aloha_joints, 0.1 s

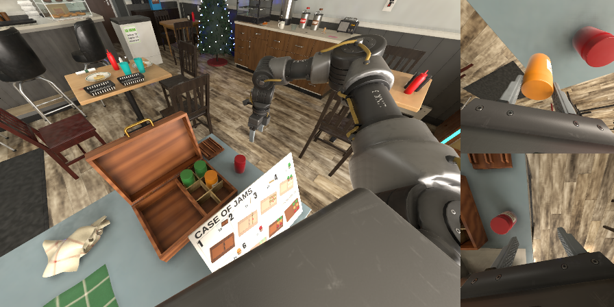R joints 106 42 -121 86 -71 13 -76, 568 -388 181, 0 0 -100, 49 -87 0, 79. L joints 94 69 -122 42 -58 11 -48, 440 835 131, 14 26 -96, -89 46 0, 57. Torso joints 780. Base. Head -26 49. Camera 121 -33 673, 59 -29 -75, -43 -90 0
[1.641, 1.211, -2.134, 0.733, -1.004, 0.184, -0.833, 0.51, 1.845, 0.726, -2.104, 1.495, -1.237, 0.233, -1.325, 0.72, 0.780, 0.000, 0.000, 0.000, -0.449, 0.849]

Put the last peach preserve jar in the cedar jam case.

[1.785, 1.251, -2.114, 0.858, -1.125, 0.073, -0.835, 0.42, 1.845, 0.728, -2.104, 1.496, -1.237, 0.233, -1.325, 0.72, 0.780, 0.000, 0.000, 0.000, -0.448, 0.849]
